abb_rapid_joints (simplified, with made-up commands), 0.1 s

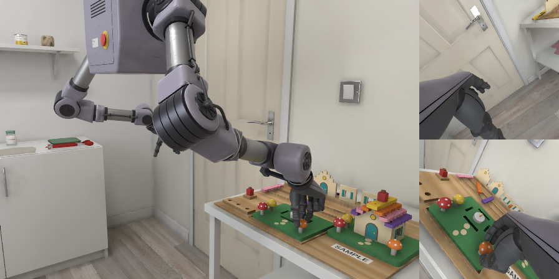R joints -36 41 113 33 -35 2, 310 -408 858, 0 0 -100, 97 25 1, 29, tips 15 25 124, 22 69 126, 5 69 125, -11 40 64, -27 37 58. L joints -32 33 119 15 -48 21, 329 387 892, 0 1 -100, -100 0 0, 96, tips 15 12 123, 26 -105 124, 5 -106 125, -16 -106 122, -40 -102 103. Torso joints 575. Base. Camera -385 -923 1237, 58 79 -18, 81 -59 1
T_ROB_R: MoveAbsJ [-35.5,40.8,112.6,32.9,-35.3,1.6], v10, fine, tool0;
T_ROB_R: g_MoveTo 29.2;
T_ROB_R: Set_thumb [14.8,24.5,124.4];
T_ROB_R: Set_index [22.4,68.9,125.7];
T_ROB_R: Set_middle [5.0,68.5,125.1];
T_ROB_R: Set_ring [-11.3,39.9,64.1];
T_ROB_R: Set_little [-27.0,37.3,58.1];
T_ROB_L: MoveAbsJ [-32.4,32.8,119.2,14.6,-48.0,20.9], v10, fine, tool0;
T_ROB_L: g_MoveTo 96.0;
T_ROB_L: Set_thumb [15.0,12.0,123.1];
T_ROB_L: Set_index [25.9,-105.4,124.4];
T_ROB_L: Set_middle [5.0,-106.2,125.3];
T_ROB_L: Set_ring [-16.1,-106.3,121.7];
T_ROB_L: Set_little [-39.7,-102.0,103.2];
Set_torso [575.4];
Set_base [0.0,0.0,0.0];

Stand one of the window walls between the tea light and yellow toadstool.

T_ROB_R: MoveAbsJ [-36.2,43.2,114.6,32.1,-35.7,5.0], v100, fine, tool0;
T_ROB_R: g_MoveTo 24.0;
T_ROB_R: Set_thumb [15.4,28.4,124.3];
T_ROB_R: Set_index [22.6,66.3,125.1];
T_ROB_R: Set_middle [5.0,67.5,125.1];
T_ROB_R: Set_ring [-11.8,39.9,65.8];
T_ROB_R: Set_little [-26.8,37.3,59.7];
T_ROB_L: MoveAbsJ [-32.3,32.7,119.2,14.6,-48.0,20.8], v10, fine, tool0;
Set_base [0.0,0.2,0.0];
